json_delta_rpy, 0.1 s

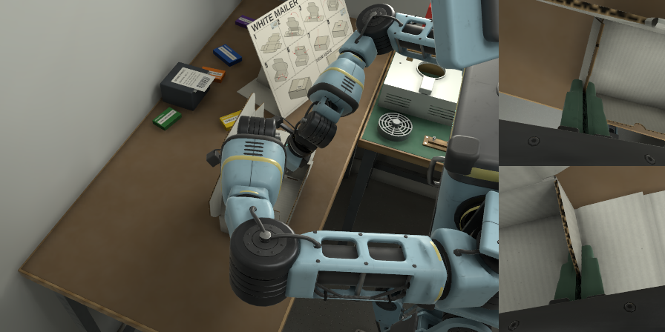R 465 -101 21, 47 3 -88, 3 -100 -1, 2. L 442 126 148, 0 10 -99, 3 -99 -10, 2. Base. Camera 212 701 1015, 24 -60 -76, -92 -39 1

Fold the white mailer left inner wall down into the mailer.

{"right": {"grip": 0.00}, "left": {"grip": 0.00}}
